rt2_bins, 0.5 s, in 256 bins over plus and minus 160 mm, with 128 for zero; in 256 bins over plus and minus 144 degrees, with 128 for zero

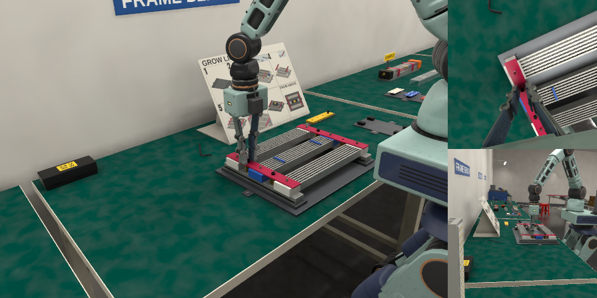R 421 209 880, -2 0 -100, -14 -99 1, 18. Base. Camera -203 784 1302, 71 -56 -43, -64 -77 -5

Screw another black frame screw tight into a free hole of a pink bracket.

0 128 128 127 128 128 135 255 128 128 128
